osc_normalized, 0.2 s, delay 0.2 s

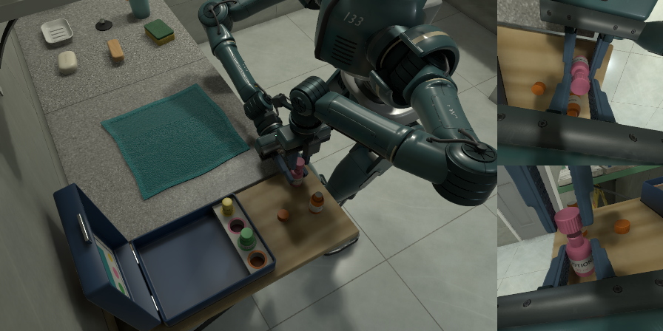R 319 233 34, -8 97 -25, 100 9 1, 30. L 318 232 89, 0 0 -100, -100 -5 0, 25. Base. Camera 632 701 837, -22 -54 -81, -93 38 0

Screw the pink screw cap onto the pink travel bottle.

[0.000, 0.000, 0.000, 0.000, 0.000, 0.000, 0.99, 0.004, -0.003, -0.030, 0.000, 0.000, 0.000, 1.00, 0.000, 0.000, 0.000]
